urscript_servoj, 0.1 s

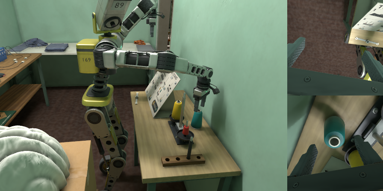R joints 93 22 -116 61 -75 70 78, 565 -171 137, 0 0 -100, -67 -75 0, 72. L joints 137 -12 99 98 -136 -87 -81, 313 463 436, 0 0 -100, 0 -100 0, 110. Torso joints 459. Base. Camera 218 -1150 689, 2 90 -44, 100 -2 2
servoj([1.6263, 0.3756, -2.0240, 1.0612, -1.3015, 1.2275, 1.3550]) # right
rq_move(88) # right
servoj([2.3956, -0.2068, 1.7316, 1.7071, -2.3727, -1.5121, -1.4070]) # left
rq_move(0) # left
set_torso([0.459])
set_base([0.000, 0.000, 0.0000])

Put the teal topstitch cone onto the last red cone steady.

servoj([1.6217, 0.3729, -2.0253, 1.0572, -1.3040, 1.2229, 1.3552]) # right
set_base([0.000, 0.000, 0.0001])
